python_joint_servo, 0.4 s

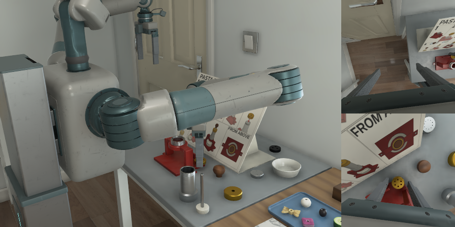R joints 98 22 -106 124 -91 75 -39, 449 -43 28, 0 0 -100, -64 -77 0, 68. L joints 143 59 -123 101 117 -100 36, 517 425 320, 0 0 -100, 0 -100 0, 128. Torso joints 613. Base. Camera -268 -995 651, 50 79 -35, 84 -54 -4
right.servo_j([1.713, 0.380, -1.853, 2.165, -1.594, 1.307, -0.674])
right.gripper.move(0.068)
left.servo_j([2.496, 1.038, -2.145, 1.761, 2.039, -1.739, 0.632])
left.gripper.move(0.128)
torso.move(0.613)
base.move(0.000, 0.000, 0.000)

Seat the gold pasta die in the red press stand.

right.servo_j([1.713, 0.379, -1.853, 2.161, -1.591, 1.308, -0.678])
right.gripper.move(0.010)
